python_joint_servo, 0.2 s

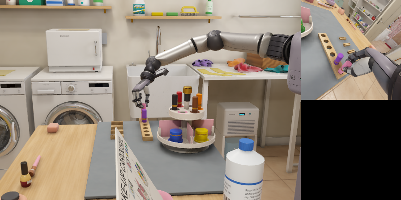R joints 103 58 42 52 -16 -48 -49, 568 -399 91, -8 30 -95, 97 25 0, 14, tips 12 26 105, 20 52 106, 5 53 105, -8 34 52. Torso joints 833. Base. Camera 1023 927 486, -33 -91 -26, -94 34 1
arm.servo_j([1.795, 1.020, 0.729, 0.910, -0.274, -0.839, -0.863])
arm.gripper.move(0.014)
arm.move_thumb(0.012, 0.026, 0.105)
arm.move_index(0.020, 0.052, 0.106)
arm.move_middle(0.005, 0.053, 0.105)
arm.move_ring(-0.008, 0.034, 0.052)
torso.move(0.833)
base.move(0.000, 0.000, 0.000)

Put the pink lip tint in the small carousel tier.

arm.servo_j([1.927, 1.032, 0.680, 0.947, -0.336, -0.889, -0.786])
arm.gripper.move(0.000)
arm.move_thumb(0.013, 0.035, 0.102)
arm.move_index(0.019, 0.046, 0.104)
arm.move_middle(0.005, 0.049, 0.104)
arm.move_ring(-0.008, 0.034, 0.050)
